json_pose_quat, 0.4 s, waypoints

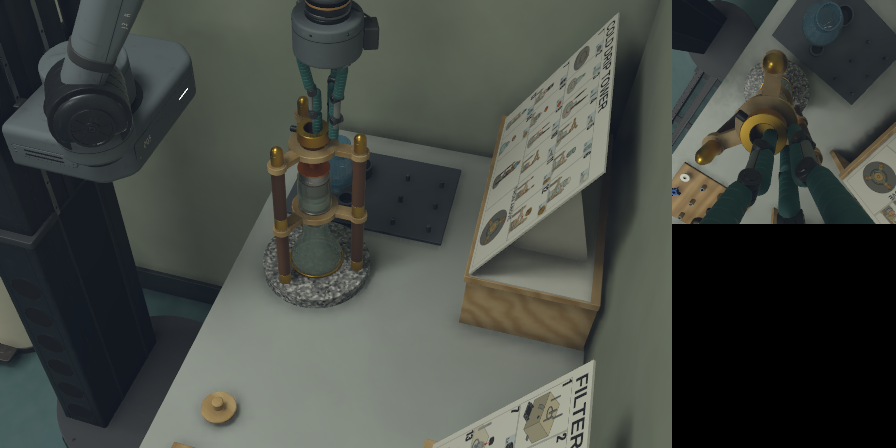R 426 69 1089, -1 1 -100, 13 99 1, 16. Camera 726 -842 1852, -21 67 -72, 95 30 0
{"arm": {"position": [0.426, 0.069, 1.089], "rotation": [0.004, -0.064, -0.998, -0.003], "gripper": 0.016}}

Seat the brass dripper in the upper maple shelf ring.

{"arm": {"position": [0.426, 0.069, 1.082], "rotation": [0.012, -0.060, -0.998, -0.005], "gripper": 0.008}}
